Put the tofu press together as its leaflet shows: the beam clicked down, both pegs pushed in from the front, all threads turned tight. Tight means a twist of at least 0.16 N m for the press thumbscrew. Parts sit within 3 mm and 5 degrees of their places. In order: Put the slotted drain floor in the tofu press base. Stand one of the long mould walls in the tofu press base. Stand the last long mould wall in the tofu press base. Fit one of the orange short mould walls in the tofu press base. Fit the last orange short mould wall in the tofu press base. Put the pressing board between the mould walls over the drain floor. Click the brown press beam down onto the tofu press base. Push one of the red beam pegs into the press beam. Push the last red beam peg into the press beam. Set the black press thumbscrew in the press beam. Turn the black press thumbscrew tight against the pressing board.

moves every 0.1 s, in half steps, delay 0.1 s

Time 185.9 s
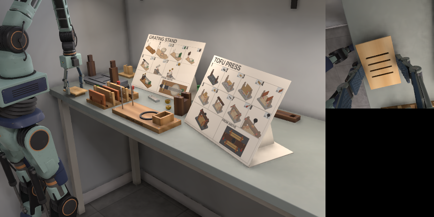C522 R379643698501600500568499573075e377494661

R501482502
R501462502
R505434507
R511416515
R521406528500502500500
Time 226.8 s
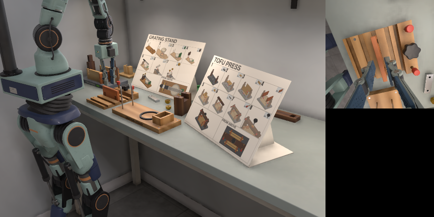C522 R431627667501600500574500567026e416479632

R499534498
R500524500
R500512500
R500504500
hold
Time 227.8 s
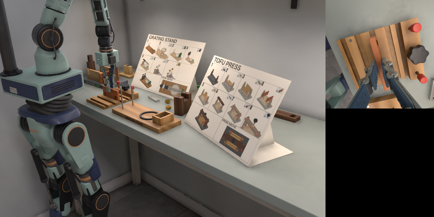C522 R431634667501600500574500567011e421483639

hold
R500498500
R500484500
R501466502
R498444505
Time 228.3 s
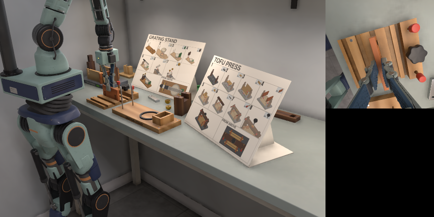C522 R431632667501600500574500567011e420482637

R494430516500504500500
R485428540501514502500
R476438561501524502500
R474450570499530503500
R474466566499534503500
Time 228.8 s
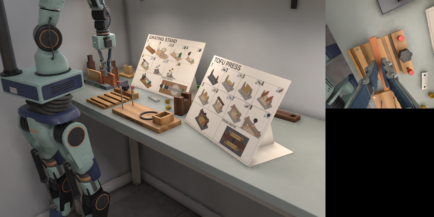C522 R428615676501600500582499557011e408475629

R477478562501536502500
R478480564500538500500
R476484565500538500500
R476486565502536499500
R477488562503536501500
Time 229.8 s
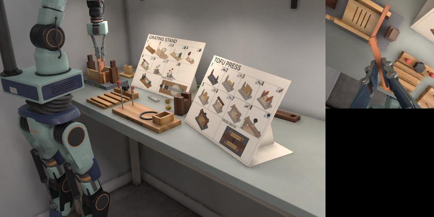C522 R415606711500600499600500492011e406479645

R478494564500536500500
R478494564501536502500
R476496565503536501500
R476498565502536499500
R476500565500536500500e496526545
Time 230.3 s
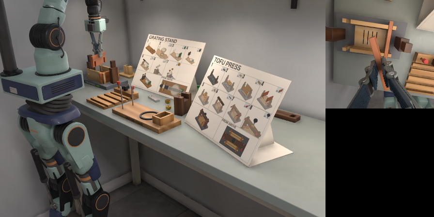C522 R409604729500600500591500459011e405484656

R476502565500538500500e497530547
R474506570500536500500
R471512574502532499500
R470522572502524499500
R475532561502516499500
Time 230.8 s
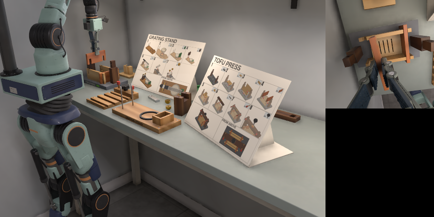C522 R401606748500600499573500432011e402493670

R486534537
R494528516
R498516505503500501500
hold
hold
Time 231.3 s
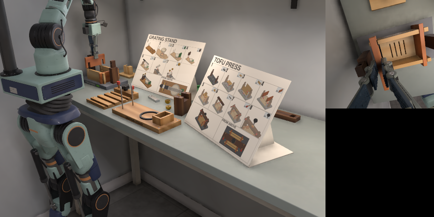C522 R398613755500600500569500428011e401501678

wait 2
R497502499499500498500
R497504497498500496500
R497508497498500496500
R497510499
R500512500
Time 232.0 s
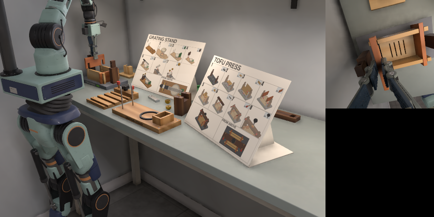C522 R398613755502600500569499428011e399501679

R502512499
R500512500
R500510500
R500510500
R500510500
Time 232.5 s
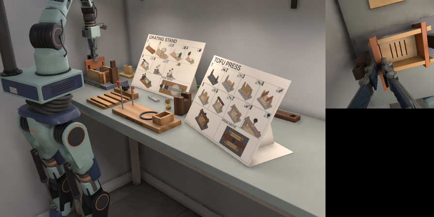C522 R398617755502600500570498428011e399503680

R500512500
R500512500
R500512500
R500510500
R500512500
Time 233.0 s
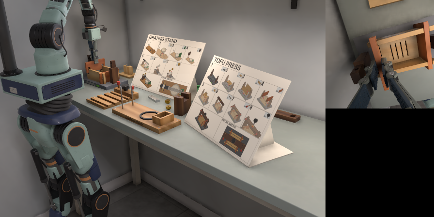C522 R398620755502600500570498428011e400504681

R500512500
R500510500
R500510500
R500512500
R500512500
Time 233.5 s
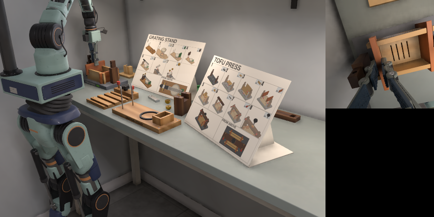C522 R398623755502600500570499428011e400505682

R500512500
R500510500
R500510500
R500510500
R500512500
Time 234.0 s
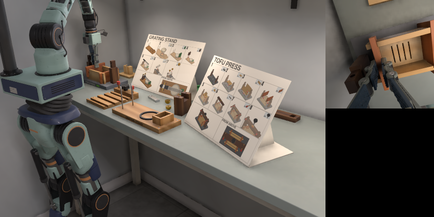C522 R398626755502600500570499428011e400507683

R500512500
R500512500
R500510500
R500510500
R500510500
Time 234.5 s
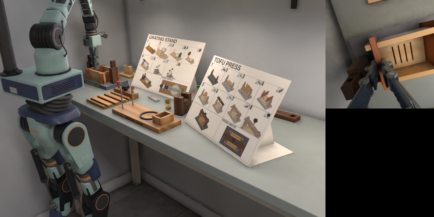C522 R398629755502600500570499428011e400508685

R500500500
hold
hold
hold
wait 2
R500500500500500500510
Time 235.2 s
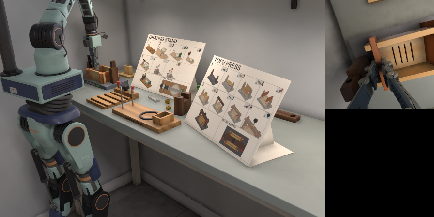C522 R398630755502600500570499428011e400509685

R499500498500500500506
hold
hold
hold
R498490501
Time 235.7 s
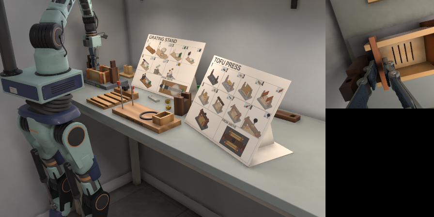C522 R398630755502600500570499428017e400508685

R499474503
R503456503500502500500
R512442503500506500500
R523444503500514500500
R533462505498524501500
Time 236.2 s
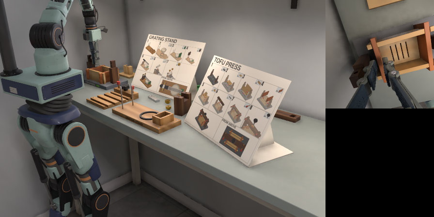C522 R399619755502600500567499426017e400504682

R539480509498532501500
R537490510500536500530
R534494509500536500500
R533496510500536500500
R533496512500536500500
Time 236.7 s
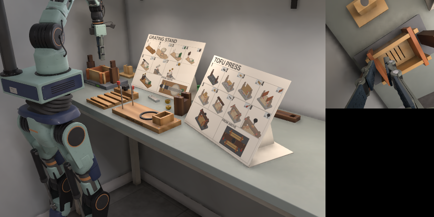C522 R409614757501600499541499409029e401504681

R533496510500536500500
R533498512502536499500
R533500512502536499500
R534500513500536500500
R534498513500536500500
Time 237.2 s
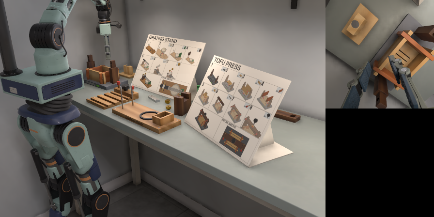C522 R418614760501600499508499400047e403507683

R532500514500536500500
R532500514500536500500
R533500516500536500500
R532502514500536500500
R531504515501536497500
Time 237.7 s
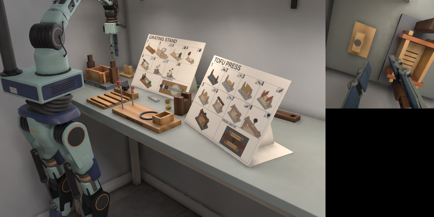C522 R427614765500600499474499403047e405513686

R531504517501534497500
R530506518500534500500
R531508517500536500500
R531510517500536500500
R532510519502536499500
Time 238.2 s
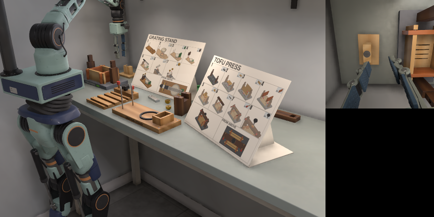C522 R435615769500600499444499417047e407520690

R533520520502532499500
R533532520500526500500
R525536517500516500500
R515534509
R503522503502502499500
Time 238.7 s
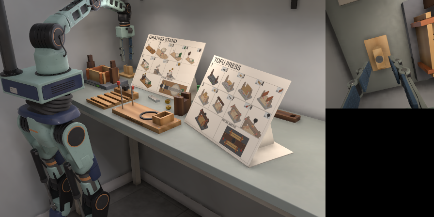C522 R443622774500600499426499433047e411535694

hold
R501502502
hold
hold
R499508498
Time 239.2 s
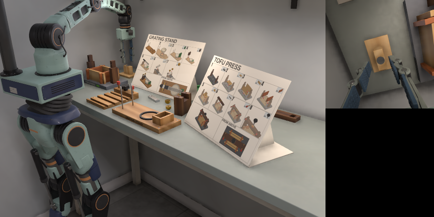C522 R443624774500600500426500433047e412536695

R498518496
R498530496
R499538498
R500536500
R500528500
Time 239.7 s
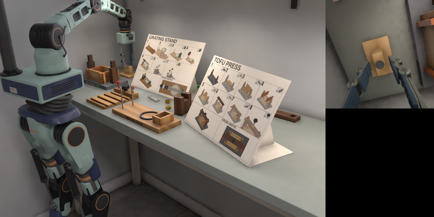C522 R443631774500600500426500433047e412538695

R500518500
hold
hold
R500498500500500500468
hold
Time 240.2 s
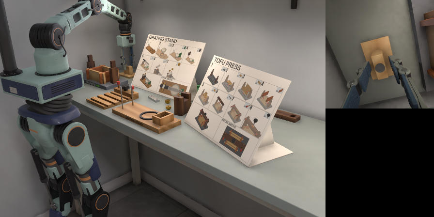C522 R443634774500600500426500433047e412540696

hold
hold
hold
hold
hold
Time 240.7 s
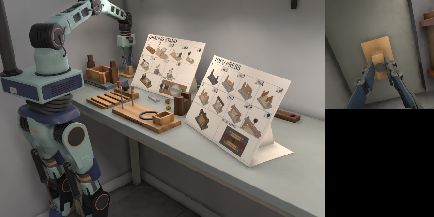C522 R443634774500600500426500433025e412540696

hold
R501482502
R499460503
R499430507
R496412506
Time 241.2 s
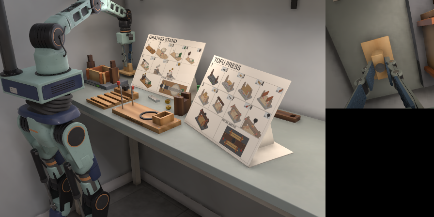C522 R443628774500600500426500433025e412538695

R479404492
R457412471500498500500
R439428450500496500500
R433444436e461384445
R427460429497498499500e461398441
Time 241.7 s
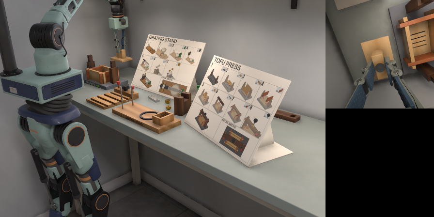C522 R433606767500600501427501432025e405517689

R426470425497498499500e459414442
R423486424e459428446
R428502427496498502500
R441528441
R461546460
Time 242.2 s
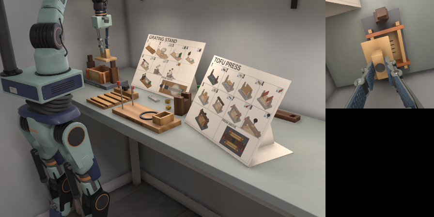C522 R413603747501600501428501431025e394494673

R480548478498500501500
R492538491
R498520496
R500506500
hold
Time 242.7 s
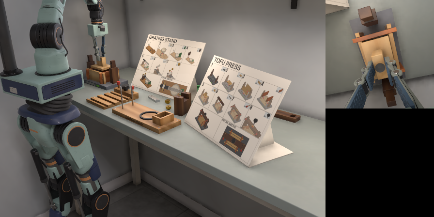C522 R409612743501600500428500431025e392494673

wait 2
R499502498502500499500
R500504496
R500506496
R502508499
R500510500501500502500
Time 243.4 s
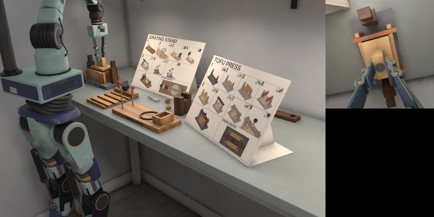C522 R409613742501600501428501431025e392493673

R500510500
R499510498
R498510501
R498510501
R500510500
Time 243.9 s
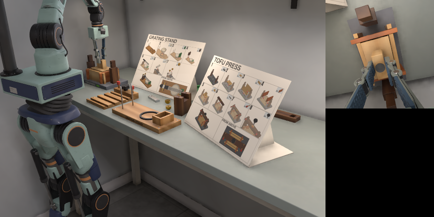C522 R409616742500600501428501431025e393494674

R500512500
R500510500
R500510500
R500510500
R500512500
